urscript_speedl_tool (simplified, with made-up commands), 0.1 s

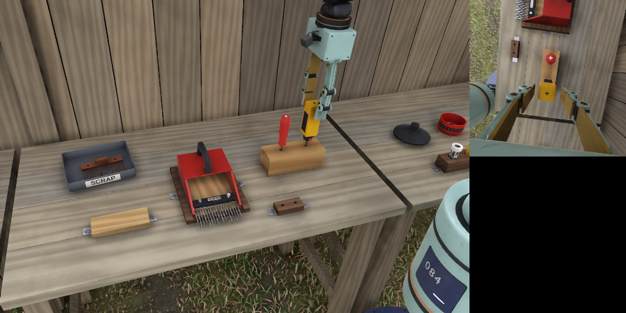R 257 607 1038, -4 100 -2, -30 1 95, 72. Base. Camera 825, 2 61 79, 100 -3 0

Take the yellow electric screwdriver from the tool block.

speedl(in_tool([0.002, 0.007, 0.220, -0.01, 0.03, 0.00]), a=5)
rq_move(151)
set_base([0.000, 0.000, 0.00])
